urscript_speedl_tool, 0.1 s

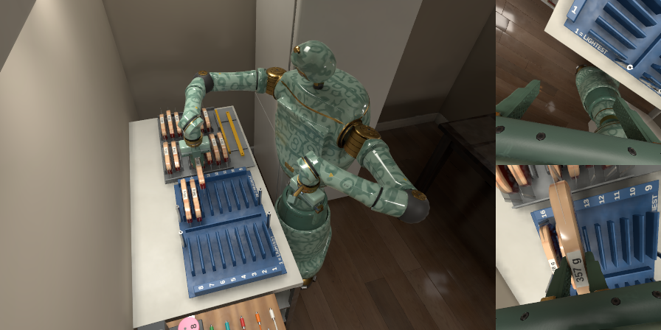R -202 930 892, 1 100 1, 97 -1 26, 22. L 184 886 638, 0 100 0, -58 0 82, 110. Base. Camera 1131, 0 72 69, 100 0 0

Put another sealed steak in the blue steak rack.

speedl(in_tool([-0.163, 0.007, 0.104, 0.00, 0.00, 0.00]), a=5) # right
rq_move(216) # right
speedl(in_tool([0.000, 0.000, 0.000, 0.00, 0.00, 0.00]), a=5) # left
rq_move(0) # left
set_base([0.000, 0.000, 0.00])
